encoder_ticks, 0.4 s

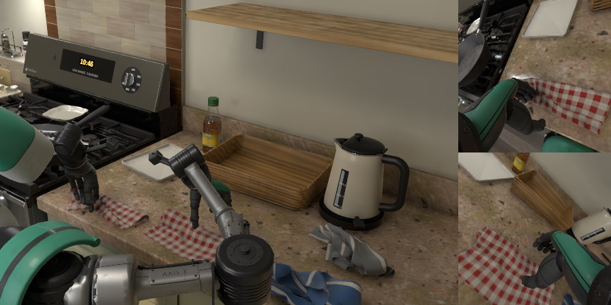R joints 104 55 -83 114 -115 78 -122, 545 -159 983, -1 0 -100, 100 3 -1, 69, tips 15 5 125, 21 89 125, 4 89 126, -13 89 122, -28 91 109. L joints 108 54 -90 124 73 -96 112, 461 153 946, -10 -24 -96, -73 -64 24, 52, tips 15 -14 124, 21 -80 125, 4 -80 125, -13 -80 121, -28 -83 109. Torso joints 201. Base. Camera -308 -752 1638, 77 48 -42, 54 -84 4
3226,2669,1103,3340,739,2939,665,69,15,5,125,21,89,125,4,89,126,-13,89,122,-28,91,109,3272,2665,1023,3457,2882,959,3327,52,15,-14,124,21,-80,125,4,-80,125,-13,-80,121,-28,-83,109,201,0,0,2048

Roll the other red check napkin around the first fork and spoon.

3226,2669,1103,3340,739,2939,666,69,15,4,125,21,89,125,4,89,126,-13,89,122,-28,91,109,3268,2639,1025,3455,2882,953,3350,52,15,-14,124,21,-80,125,4,-80,125,-12,-80,121,-28,-83,109,201,0,0,2048
